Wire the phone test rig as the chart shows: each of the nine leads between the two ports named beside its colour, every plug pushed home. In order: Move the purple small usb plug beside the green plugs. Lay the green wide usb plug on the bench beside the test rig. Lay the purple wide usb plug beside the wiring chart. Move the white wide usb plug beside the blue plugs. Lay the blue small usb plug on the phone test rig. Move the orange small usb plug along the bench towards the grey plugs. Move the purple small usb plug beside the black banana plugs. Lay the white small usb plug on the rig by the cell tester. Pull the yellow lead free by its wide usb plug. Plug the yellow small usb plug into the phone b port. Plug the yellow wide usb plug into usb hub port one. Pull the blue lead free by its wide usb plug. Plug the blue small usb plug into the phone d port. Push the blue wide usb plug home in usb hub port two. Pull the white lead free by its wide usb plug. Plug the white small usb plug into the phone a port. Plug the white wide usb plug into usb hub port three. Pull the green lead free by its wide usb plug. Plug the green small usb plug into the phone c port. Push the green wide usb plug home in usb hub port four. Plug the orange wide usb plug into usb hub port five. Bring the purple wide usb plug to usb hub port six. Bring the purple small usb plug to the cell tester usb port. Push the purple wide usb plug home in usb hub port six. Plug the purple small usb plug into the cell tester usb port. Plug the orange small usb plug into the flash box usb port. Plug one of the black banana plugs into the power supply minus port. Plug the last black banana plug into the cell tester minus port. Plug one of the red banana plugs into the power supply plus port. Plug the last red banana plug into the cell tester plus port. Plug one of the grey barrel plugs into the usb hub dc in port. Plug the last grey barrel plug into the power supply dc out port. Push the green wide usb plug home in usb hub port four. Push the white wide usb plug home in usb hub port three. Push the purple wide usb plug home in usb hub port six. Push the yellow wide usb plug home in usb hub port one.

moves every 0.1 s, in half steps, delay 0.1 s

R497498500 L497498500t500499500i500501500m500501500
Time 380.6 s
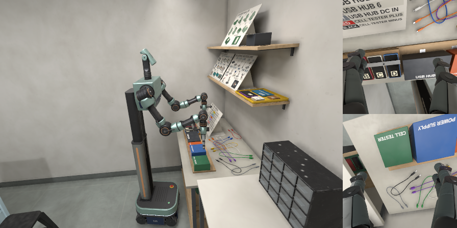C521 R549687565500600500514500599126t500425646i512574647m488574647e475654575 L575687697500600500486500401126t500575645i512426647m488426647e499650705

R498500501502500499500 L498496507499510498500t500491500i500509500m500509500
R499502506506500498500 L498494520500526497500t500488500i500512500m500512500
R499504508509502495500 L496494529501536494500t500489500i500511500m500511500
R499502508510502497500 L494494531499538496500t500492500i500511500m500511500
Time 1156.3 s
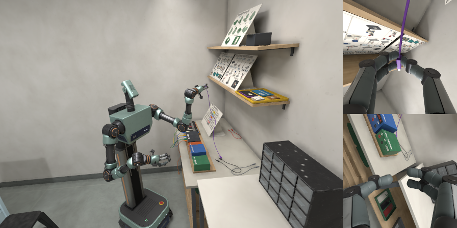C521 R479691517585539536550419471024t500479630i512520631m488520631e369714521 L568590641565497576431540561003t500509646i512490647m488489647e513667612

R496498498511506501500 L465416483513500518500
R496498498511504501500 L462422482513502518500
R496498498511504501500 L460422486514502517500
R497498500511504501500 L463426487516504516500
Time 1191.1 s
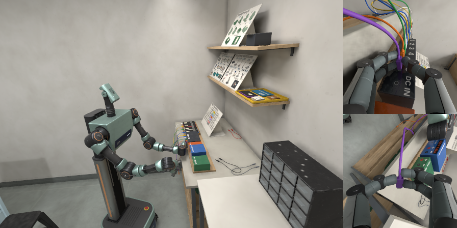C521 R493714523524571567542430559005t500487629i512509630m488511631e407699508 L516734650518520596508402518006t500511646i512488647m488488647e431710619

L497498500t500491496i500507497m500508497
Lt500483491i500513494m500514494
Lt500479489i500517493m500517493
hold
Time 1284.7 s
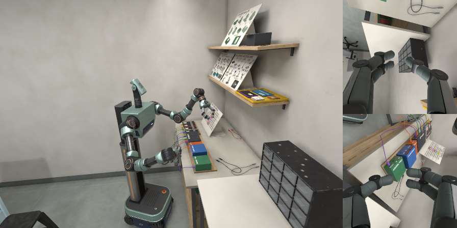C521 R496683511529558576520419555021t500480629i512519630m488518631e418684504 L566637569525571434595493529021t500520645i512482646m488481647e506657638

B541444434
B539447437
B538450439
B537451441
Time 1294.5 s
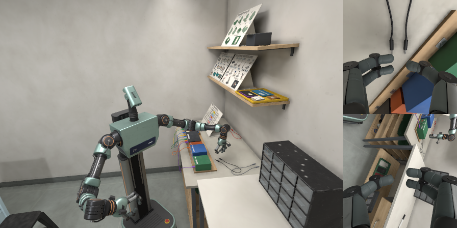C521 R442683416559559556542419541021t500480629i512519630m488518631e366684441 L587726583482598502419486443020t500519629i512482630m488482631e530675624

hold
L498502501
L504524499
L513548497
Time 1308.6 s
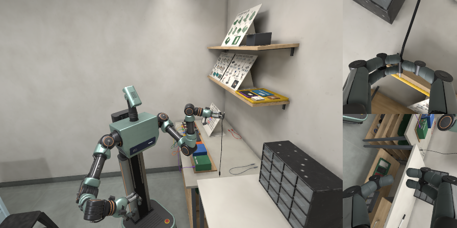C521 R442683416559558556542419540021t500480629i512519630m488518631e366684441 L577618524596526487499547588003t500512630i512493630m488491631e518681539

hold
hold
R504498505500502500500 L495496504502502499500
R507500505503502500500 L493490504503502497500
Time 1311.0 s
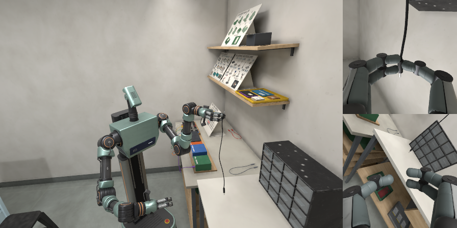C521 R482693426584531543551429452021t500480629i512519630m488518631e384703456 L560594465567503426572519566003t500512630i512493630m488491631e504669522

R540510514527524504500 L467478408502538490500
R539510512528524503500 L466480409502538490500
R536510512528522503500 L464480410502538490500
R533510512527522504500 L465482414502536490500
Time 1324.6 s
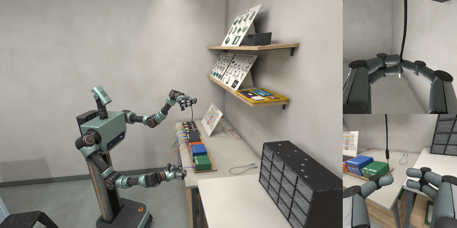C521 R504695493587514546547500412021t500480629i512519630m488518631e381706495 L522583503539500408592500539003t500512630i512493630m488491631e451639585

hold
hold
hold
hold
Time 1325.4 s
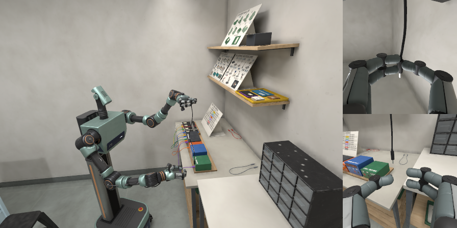C521 R504695493587514546547500412021t500480629i512519630m488518631e381706495 L522583503539500408592500539003t500512630i512493630m488491631e451639585

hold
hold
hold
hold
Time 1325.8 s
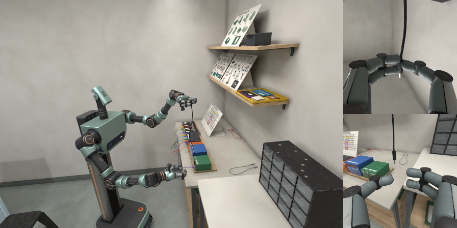C521 R504695493587514546547500412021t500480629i512519630m488518631e381706495 L522583503539500408592500539003t500512630i512493630m488491631e451639585

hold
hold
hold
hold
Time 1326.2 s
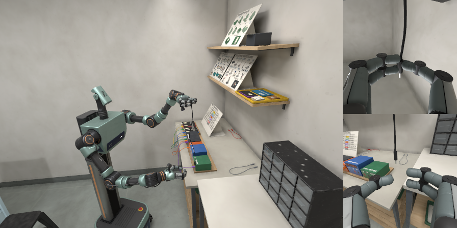C521 R504695493587514546547500412021t500480629i512519630m488518631e381706495 L522583503539500408592500539003t500512630i512493630m488491631e451639585

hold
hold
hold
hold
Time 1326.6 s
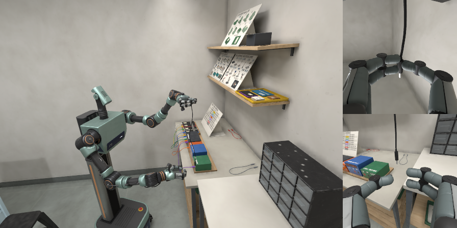C521 R504695493587514546547500412021t500480629i512519630m488518631e381706495 L522583503539500408592500539003t500512630i512493630m488491631e451639585

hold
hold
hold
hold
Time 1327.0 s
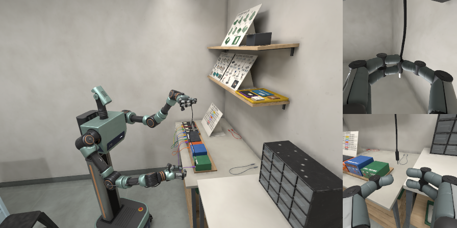C521 R504695493587514546547500412021t500480629i512519630m488518631e381706495 L522583503539500408592500539003t500512630i512493630m488491631e451639585

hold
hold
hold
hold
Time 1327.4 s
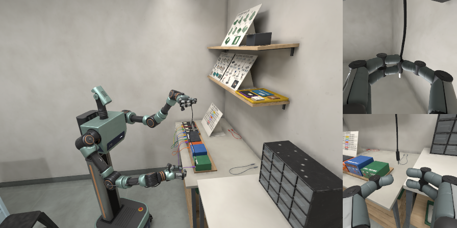C521 R504695493587514546547500412021t500480629i512519630m488518631e381706495 L522583503539500408592500539003t500512630i512493630m488491631e451639585

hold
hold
R528490521500500497500
R556484539501500494500
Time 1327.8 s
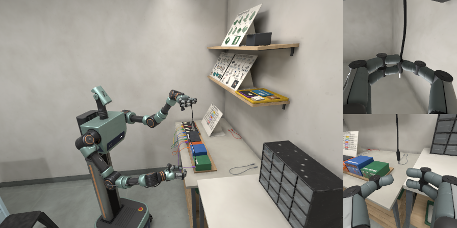C521 R505695493587514546547500412021t500480629i512519630m488518631e381706495 L522583503539500408592500539003t500512630i512493630m488491631e451639585

R569480549501500494500
R567484546502500496500
R554490536
R538498523
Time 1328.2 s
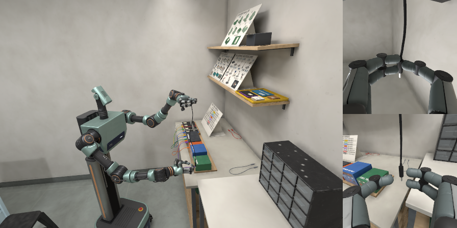C521 R519692503588510547547499412021t500480629i512519630m488518631e392700500 L523583504539500408592500539003t500512630i512493630m488491631e451639585

R529500520
R528500518
R519500513
hold
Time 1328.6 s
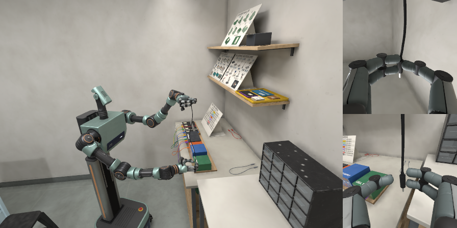C521 R526692507588510547547499412021t500480629i512519630m488518631e398694503 L522582503539500408592500539003t500512630i512493630m488491631e451639585

hold
hold
hold
hold
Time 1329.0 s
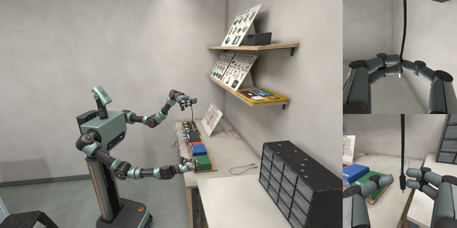C521 R527692507588510547547499412021t500480629i512519630m488518631e399694503 L522582503539500408592500539003t500512630i512493630m488491631e451639585

hold
hold
hold
R497496497499500498500t500506500i500495500m500495500
R496496493497500497500
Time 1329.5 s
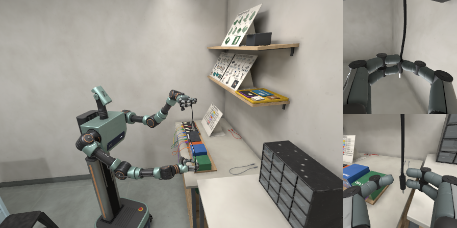C521 R527692507588510547547499412021t500480629i512519630m488518631e399694503 L522583504539500408592500539003t500512630i512493630m488491631e451639585

Ri500495500m500495500
Rt500503500i500495500m500495500
Rt500502500i500495500m500495500
Rt500503500i500495500m500495500
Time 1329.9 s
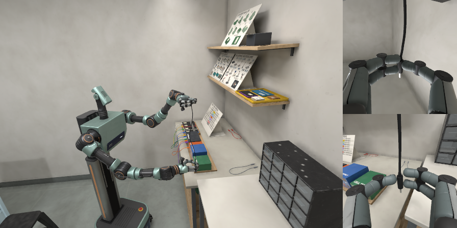C521 R527692506588510547547498412010t500486629i512513630m488513631e399694502 L522583503539500408592500539003t500512630i512493630m488491631e451639585

Rt500499500i500495500m500498500
Ri500499500
Rt500502499i500498499m500497499
Rt500505498i500498498m500496498
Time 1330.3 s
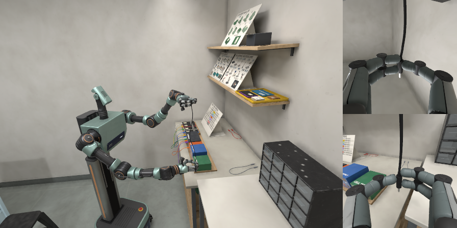C521 R527692506588510547547498412007t500486630i512509631m488510631e399694502 L522583504539500408592500539003t500512630i512493630m488491631e451639585

hold
Rt500506497i500496498m500495498
Rt500509495i500493497m500492496
Rt500512493i500491495m500490494
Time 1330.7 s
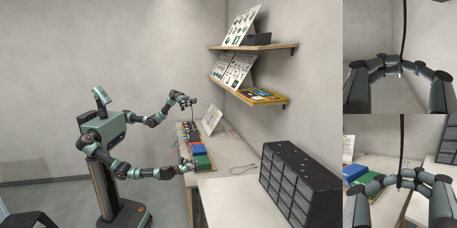C521 R527692506588510547547498412005t500487630i512509630m488509631e399694502 L522583504539500408592500539003t500512630i512493630m488491631e451639585

Ri500491495
hold
Ri500491495
hold
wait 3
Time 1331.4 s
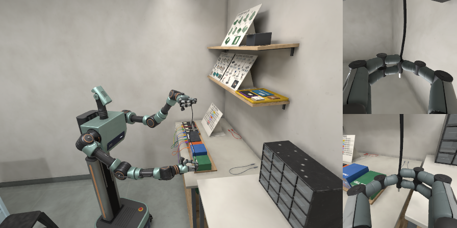C521 R527692506588510547547498412003t500488629i512508630m488508631e399694502 L522583504539500408592500539003t500512630i512493630m488491631e451639585

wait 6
R489500506488494495500 L497534521508496506500
R482504510473486489500 L498570541516494516500
R478508511467484486500 L497590549519492520500
R479508512467484486500 L497588549519490520500
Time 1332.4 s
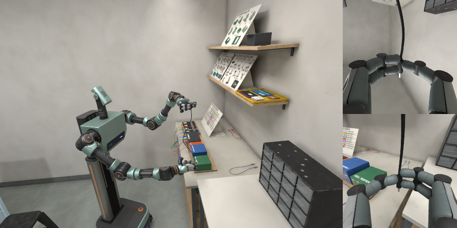C521 R524693507585511551552485416003t500488629i512508630m488508631e399694502 L522592509542510410591503542003t500512630i512493630m488491631e451645586

R476510512467484486500 L493588548519488520500
R475510510469482484500 L491588549519486523500
R475512510469482484500 L490588547519484523500
R476510509470484486500 L492586546519484523500
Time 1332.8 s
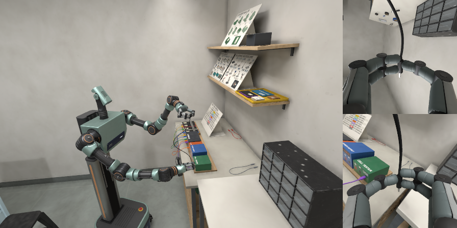C521 R520696509580515558558461429003t500488629i512508630m488508631e397695501 L522612519547528416585511552003t500512630i512493630m488491631e451657588

R476512509469484484500 L493586548518484524500
R476512509470482483500 L494584549515482524500
R475514510470482483500 L494588549515480524500
R476512509470482483500 L494586546515480524500
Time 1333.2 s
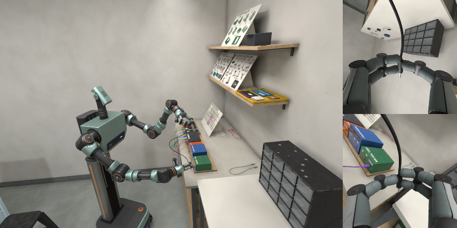C521 R515699511575519563560440447003t500488629i512508630m488508631e396696500 L521631529551546427575518563003t500512630i512493630m488491631e448667590

R476512509470482483500 L493586548515480524500
R476512509472482482500 L493588548515478524500
R476514509472482482500 L494586546514478523500
R478514508472482482500 L493586545514478523500
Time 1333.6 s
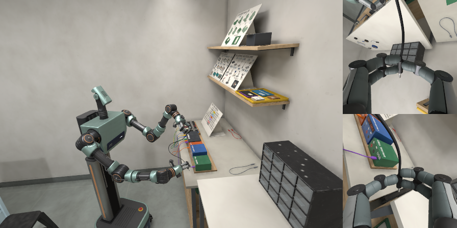C521 R511702513569524568556423469003t500488629i512508630m488508631e395697499 L520650539552562440561523576003t500512630i512493630m488491631e445676592

R478512508472482482500 L493586548514478523500
R478512508472482482500 L492586546512480521500
R478512508472482482500 L492586546512480521500
R478512508471482480500 L490588547514478523500
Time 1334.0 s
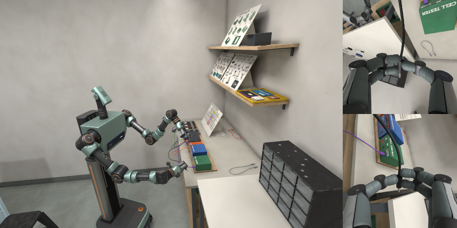C521 R506706515564529571547412494003t500488629i512508630m488508631e394698499 L518669549549574454544524586003t500512630i512493630m488491631e441684594

R480510507473482481500 L488584549514478520500
R481510508473482481500 L487584550515480518500
R482510507473480481500 L485586551515480518500
R484510508473480481500 L484582550514480520500
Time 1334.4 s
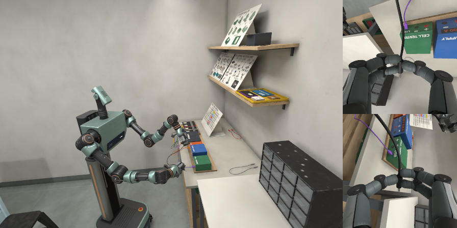C521 R502709516559535573534407517003t500488629i512508630m488508631e393699499 L516688560543585469527520594003t500512630i512493630m488491631e437692598

R484510506473482481500 L483586551515480518500
R482508507472482482500 L481584552517480517500
R484506506472480482500 L478582552516482516500
R487506506473480481500 L477580553516482516500
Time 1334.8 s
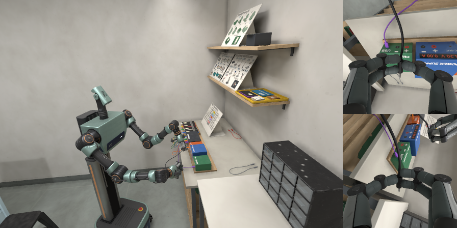C521 R499711517554542573517410539003t500488629i512508630m488508631e393699500 L513706571535593485511512599003t500512630i512493630m488491631e433698602

R488506505473480481500 L475578555516482516500
R487504506473480481500 L475578552516484516500
R488502505473480481500 L487570537512488521500
R488504505475480482500 L503558519506494526500
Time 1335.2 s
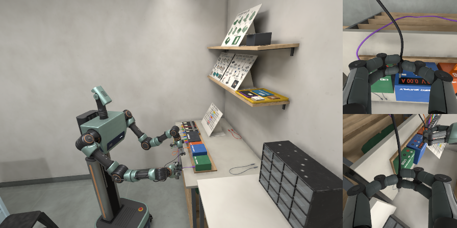C521 R497713518550548572497418557003t500488629i512508630m488508631e393699501 L508724582524597499498502600003t500512630i512493630m488491631e428704607

R491502502475480482500 L514550507500498528500
R493502501475482482500 L515546503499500527500
R496500501484488490500 L508526501498500517500
hold
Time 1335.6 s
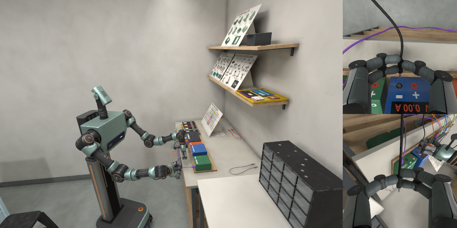C521 R495714518547555569479431569003t500488629i512508630m488508631e394699502 L510735584505600500496500600003t500512630i512493630m488491631e434699610

R496496501
hold
hold
hold
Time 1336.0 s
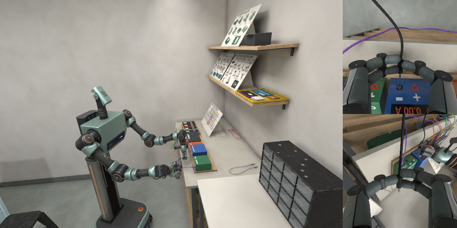C521 R495714518546556569478432570003t500488629i512508630m488508631e394699503 L510735584504600500496500600003t500512630i512493630m488491631e435698610

R498498501499500498500 L500498500
hold
L499498498
hold
hold
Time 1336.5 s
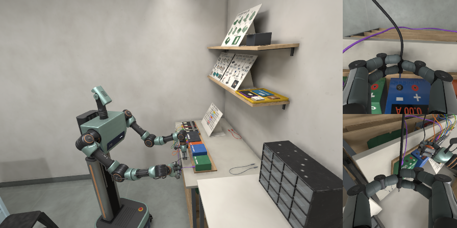C521 R495714519546556569478432570003t500488629i512508630m488508631e394699503 L510735584504600500497500600003t500512630i512493630m488491631e436698610

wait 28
L511496501
L524496504501502502500
L531496506
L528498505
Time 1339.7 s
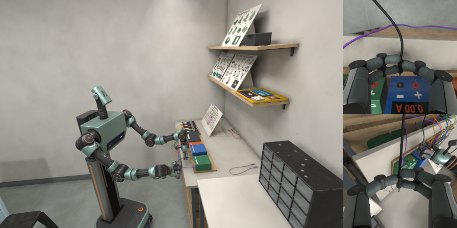C521 R495714519546556569478432570003t500488629i512508630m488508631e394699503 L513735584504600500497500600003t500512630i512493630m488491631e438696609

L515496503
R497496500 L503496500
hold
hold
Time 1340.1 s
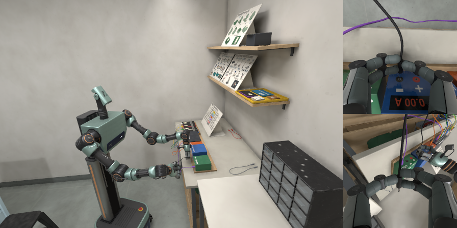C521 R495714519546556569478432570003t500488629i512508630m488508631e394699503 L517735584503600500497500600003t500512630i512493630m488491631e441692609

hold
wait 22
L500498500
L503498500497500500500
L506498501
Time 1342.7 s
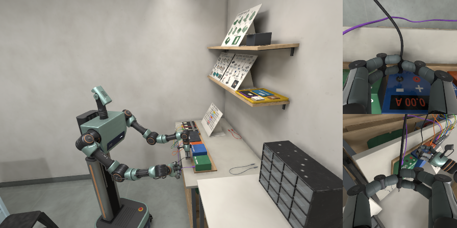C521 R495714518546556569478432570003t500488629i512508630m488508631e394699503 L517735584503600500497500600003t500512630i512493630m488491631e441692609

L506498501
L503500500
L501500502
L501496502
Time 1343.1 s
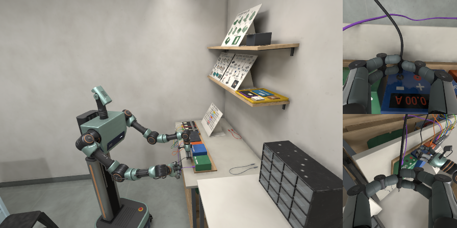C521 R495714518546556569478432570003t500488629i512508630m488508631e394699503 L519735584503600499497501600003t500512630i512493630m488491631e442691610

L501494502
L503496500
L507496499
L510496499
